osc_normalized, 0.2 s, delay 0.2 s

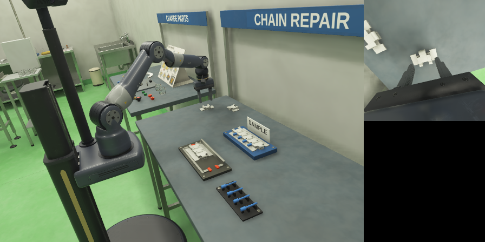R 631 240 58, 0 0 -100, -99 10 0, 55. Base. Camera 58 -1118 614, 26 87 -41, 92 -35 -15

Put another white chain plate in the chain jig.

[0.007, 0.000, -0.117, 0.000, 0.000, 0.000, 0.00, 0.000, 0.000, 0.000]
